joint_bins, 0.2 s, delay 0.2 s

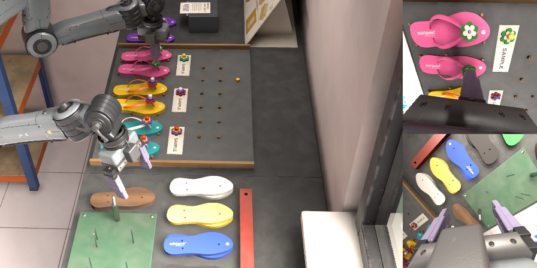R joints 18 -6 -16 97 0 -101 17, 545 -87 1004, 24 8 -97, 1 -100 -8, 94. L joints -11 -10 50 115 11 -100 -134, 215 499 882, 0 0 -100, 95 31 0, 0. Torso joints 549. Base. Camera 1195 -847 2080, -37 62 -69, 87 50 -1

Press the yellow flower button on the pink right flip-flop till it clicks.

128 128 128 128 128 128 128 255 128 134 123 129 135 123 127 1 128 128 128 128
